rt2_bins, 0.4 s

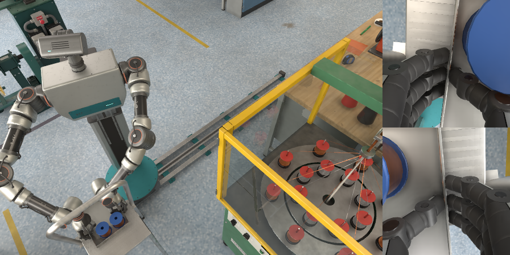R 574 -248 803, 23 -4 -97, 29 -95 11, 0, tips 0 -9 144, 23 7 146, 0 6 146, -23 6 146. L 514 -59 803, 16 16 -97, 34 -94 -10, 0, tips 0 10 144, 23 -5 146, 0 -5 147, -23 -5 146. Base. Camera 1235 162 2277, -59 18 -79, 36 93 -5

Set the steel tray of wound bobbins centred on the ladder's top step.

0 128 128 128 128 128 128 228 128 116 130 128 140 130 128 139 130 128 139 130 128 128 128 128 128 128 226 128 142 130 128 116 130 128 116 129 128 116 129 128 128 128
